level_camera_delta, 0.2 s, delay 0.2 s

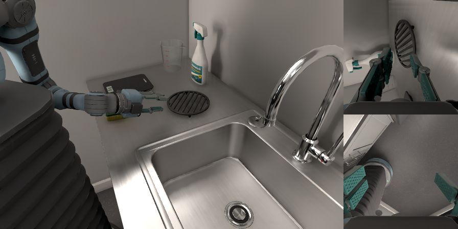R -151 300 -187, 0 100 0, -36 0 -93, 120. L -66 430 644, 75 39 54, -32 92 -23, 36. Camera 686, -3 60 80, 100 5 0

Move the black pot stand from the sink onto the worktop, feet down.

R500500501500500500500 L497480498501507499500
